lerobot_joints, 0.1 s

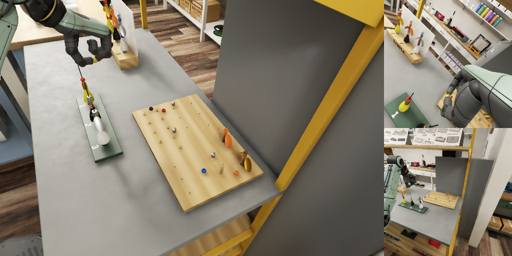R joints -5 15 124 -1 -101 0, 601 61 202, 3 -1 -100, 100 7 3, 0, tips 22 42 128, 25 68 130, 8 54 76, -14 52 67. Torso joints 720. Base. Camera 408 -553 570, 48 51 -72, 77 -64 6
{"j1.pos": -5.1, "j2.pos": 15.4, "j3.pos": 124.4, "j4.pos": -1.2, "j5.pos": -101.3, "j6.pos": 0.4, "grip.pos": 0, "thumb_x.pos": 22.4, "thumb_y.pos": 41.7, "thumb_z.pos": 128.0, "index_x.pos": 24.6, "index_y.pos": 67.6, "index_z.pos": 130.0, "middle_x.pos": 8.3, "middle_y.pos": 54.4, "middle_z.pos": 75.9, "ring_x.pos": -13.6, "ring_y.pos": 52.1, "ring_z.pos": 67.3, "t1.pos": 720.2, "forward.pos": 0.0, "left.pos": 0.0, "turn_left.pos": 0.0}

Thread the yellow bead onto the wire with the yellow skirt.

{"j1.pos": -11.1, "j2.pos": 14.5, "j3.pos": 125.6, "j4.pos": -2.9, "j5.pos": -101.9, "j6.pos": 2.9, "grip.pos": 0, "thumb_x.pos": 23.2, "thumb_y.pos": 46.5, "thumb_z.pos": 125.9, "index_x.pos": 25.6, "index_y.pos": 62.4, "index_z.pos": 127.5, "middle_x.pos": 8.3, "middle_y.pos": 53.8, "middle_z.pos": 76.0, "ring_x.pos": -13.6, "ring_y.pos": 51.4, "ring_z.pos": 67.6, "t1.pos": 720.1, "forward.pos": 0.0, "left.pos": 0.0, "turn_left.pos": 0.0}
